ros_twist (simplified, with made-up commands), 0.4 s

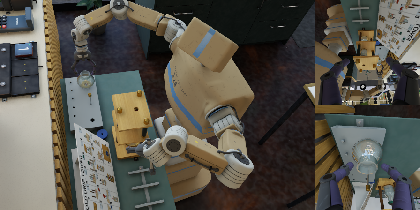R 462 -404 99, 4 34 -94, -99 11 0, 67, tips 0 -42 145, 0 42 147. L 368 232 397, -5 -50 -86, 99 -10 0, 90, tips 0 54 146, 0 -53 147. Base. Camera 614 665 1436, -29 -47 -83, -93 35 13

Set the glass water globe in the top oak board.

right_twist: {linear: {x: 0.000, y: 0.002, z: -0.007}, angular: {x: 0.00, y: 0.00, z: 0.00}}
right_gripper: {position: 0.057}
right_thumb: {thumb_x: 0.000, thumb_y: 0.015, thumb_z: 0.003}
right_index: {index_x: 0.000, index_y: -0.013, index_z: 0.000}
left_twist: {linear: {x: 0.000, y: 0.000, z: 0.000}, angular: {x: 0.00, y: 0.00, z: 0.00}}
left_gripper: {position: 0.090}
left_thumb: {thumb_x: 0.000, thumb_y: 0.000, thumb_z: 0.000}
left_index: {index_x: 0.000, index_y: 0.000, index_z: 0.000}
cmd_vel: {linear: {x: 0.000, y: 0.000}, angular: {z: 0.000}}
